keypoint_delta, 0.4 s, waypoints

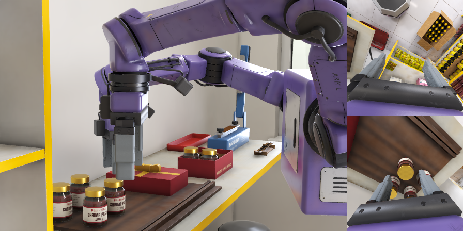R -143 320 1383, 0 100 0, 38 0 -93, 68. L -70 215 934, 0 100 0, -7 0 -100, 94. Base. Camera 1290, 0 14 99, 100 -1 0

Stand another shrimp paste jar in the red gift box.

R500537500500501499501499499 L500499500 B500500500
